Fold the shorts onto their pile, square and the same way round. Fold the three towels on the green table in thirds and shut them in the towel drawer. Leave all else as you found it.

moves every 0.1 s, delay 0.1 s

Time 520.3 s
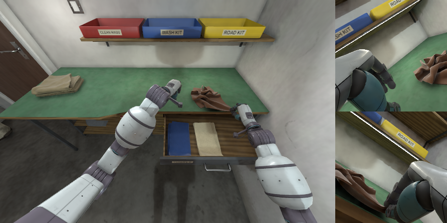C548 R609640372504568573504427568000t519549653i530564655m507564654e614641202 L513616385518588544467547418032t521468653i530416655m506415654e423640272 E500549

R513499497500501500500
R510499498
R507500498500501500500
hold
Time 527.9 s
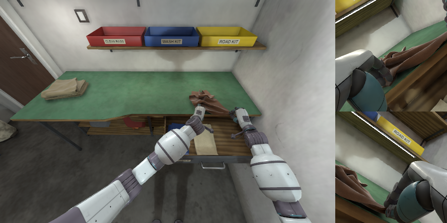C548 R615655378505569573505427568000t519549653i530564655m507564654e613643206 L558666382515588544473547416075t521489654i530394654m506393655e452649266 E500549

L501503491i500506500
L500503491m500506500
L500503492
L501503492
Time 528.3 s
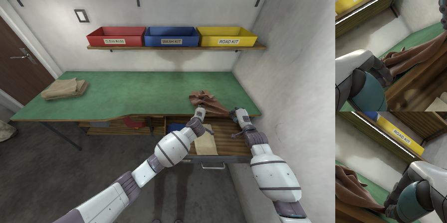C548 R615655378505569573505427568000t519549653i530564655m507564654e613643206 L558666379515588544473547416074t521489654i529395654m506394655e452650263 E500549

Lm501507499
Li501506501
hold
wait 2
L501500498498500501500
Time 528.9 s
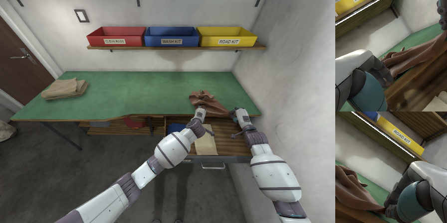C548 R615655378505569573505427568000t519549653i530564655m507564654e613643206 L558666378515588544473547416073t521489654i530396655m506395654e452651262 E500549

L501495499
L501491500498500501500
L501489502498500501500i500503500
L502489507i500499500m499497501
